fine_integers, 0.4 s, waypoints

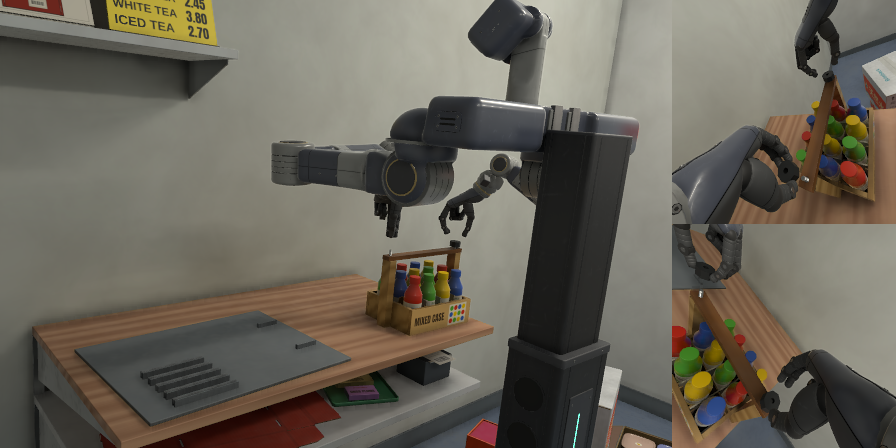R 455 -372 254, 0 0 -100, 91 41 0, 38, tips 15 21 124, 24 73 125, 7 73 125, -9 40 66, -21 39 60. L 459 -110 269, 0 -1 -100, -70 71 -1, 23, tips 15 -26 124, 24 -65 125, 6 -64 125, -10 -42 56, -22 -42 51. Base. Camera -626 956 564, 77 -61 -19, -61 -79 8
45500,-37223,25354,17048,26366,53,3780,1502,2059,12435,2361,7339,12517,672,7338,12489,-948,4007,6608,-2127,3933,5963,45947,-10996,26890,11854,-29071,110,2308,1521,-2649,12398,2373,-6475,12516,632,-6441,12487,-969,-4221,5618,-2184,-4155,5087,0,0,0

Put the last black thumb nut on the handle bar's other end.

45498,-37246,25349,17047,26363,35,3789,1515,2041,12437,2369,7283,12526,670,7260,12512,-953,4011,6542,-2093,3934,5890,45584,-10924,25415,11851,-29075,105,812,1612,-3987,12049,2263,-5746,12349,561,-5859,12251,-980,-4195,5617,-2122,-4070,5162,1,2,-2
